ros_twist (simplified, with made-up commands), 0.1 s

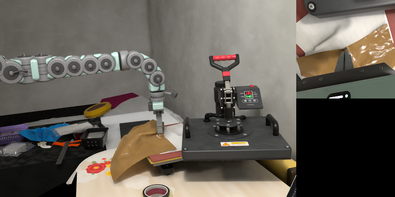R 792 44 896, 0 0 -100, -22 -98 0, 2. Base. Camera 502 -1271 1382, 18 95 -24, 98 -20 -8

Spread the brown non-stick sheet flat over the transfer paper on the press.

twist: {linear: {x: 0.000, y: 0.000, z: 0.000}, angular: {x: 0.00, y: 0.00, z: 0.00}}
gripper: {position: 0.000}
cmd_vel: {linear: {x: 0.205, y: 0.100}, angular: {z: 0.00}}
